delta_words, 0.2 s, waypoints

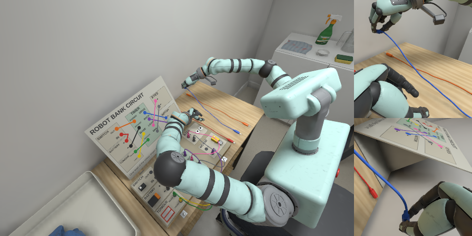R -8 607 740, -47 80 38, -80 -21 -56, 2, tips 13 29 104, 13 49 106, 5 38 55. L 72 653 539, 73 68 9, 20 -9 -97, 11, tips 13 -23 105, 13 -56 106, 6 -37 62. Base. Camera 1568, -7 77 64, 100 9 0

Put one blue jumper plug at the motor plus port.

R right 13 up 41 near 1 tipnear 7 cw 5 close 2t501506498i501493498m500500500 L right 0 close 1t500500500i499499500m500500500 B500500500
